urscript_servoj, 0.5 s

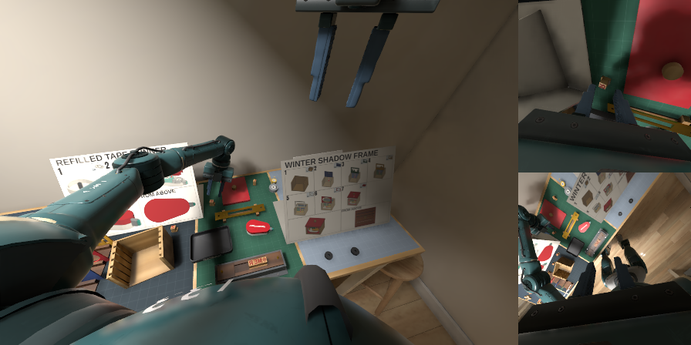R joints 138 14 -94 86 -45 100 -94, 352 -9 536, 1 0 -100, -21 -98 -1, 34. L joints 67 28 -83 45 75 -98 36, 508 325 60, -39 18 -90, 24 -92 -29, 33. Torso joints 496. Base. Head 15 43. Camera 109 22 609, 70 20 -68, 27 -96 0
servoj([2.4011, 0.2522, -1.6477, 1.5016, -0.7778, 1.7467, -1.6378]) # right
rq_move(175) # right
servoj([1.1672, 0.4861, -1.4569, 0.7903, 1.3131, -1.7040, 0.6280]) # left
rq_move(177) # left
set_torso([0.496])
set_base([0.000, 0.000, 0.0000])
set_head([0.2703, 0.7509])

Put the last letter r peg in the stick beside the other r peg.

servoj([1.1223, 0.4913, -1.4654, 0.7822, 1.2875, -1.6510, 0.5818]) # left
